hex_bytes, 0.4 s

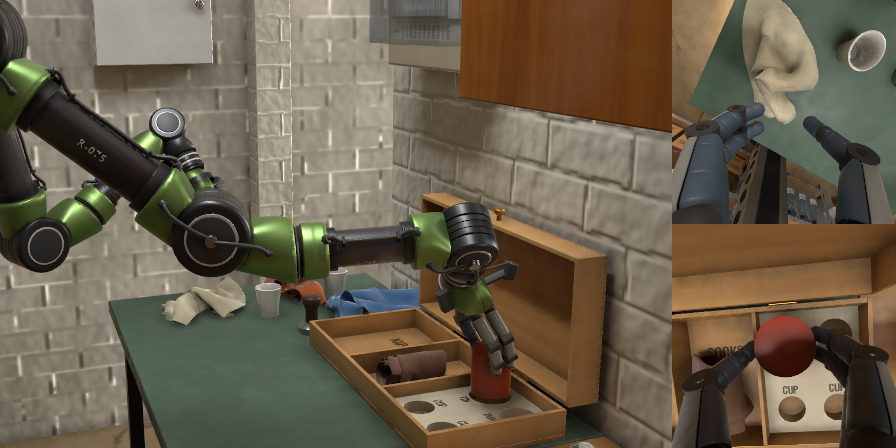R 231 495 1260, 35 93 14, 36 0 -93, 52, tips 0 -34 145, 12 35 147, -12 35 147. L -281 439 1717, 0 100 -1, 80 -1 -60, 43, tips 0 30 146, 12 -29 146, -12 -29 147. Base. Camera 586, 0 23 97, 100 0 0

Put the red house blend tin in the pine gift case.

7D07FB862800800800B44800800800800800800800800800800800800800800800A9D800800800800800800800800800800800800
